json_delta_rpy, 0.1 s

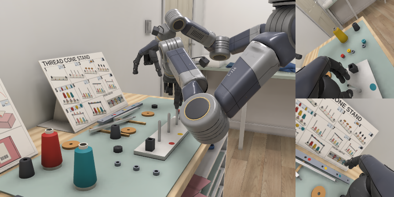R 593 -74 189, 0 0 -100, 99 -12 0, 96, tips 15 -12 123, 23 106 124, 6 106 125, -10 40 66, -21 39 60. L 425 26 100, 2 -2 -100, -23 97 -3, 20, tips 15 -29 124, 24 -64 125, 7 -65 125, -10 -39 65, -21 -39 59. Base. Camera 117 961 372, 40 -88 -25, -91 -42 0

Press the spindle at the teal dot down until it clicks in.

{"left": {"position": {"x": 1.4, "y": 4.0, "z": 2.2}, "rotation": {"roll": -2.4, "pitch": -0.6, "yaw": 0.0}}}
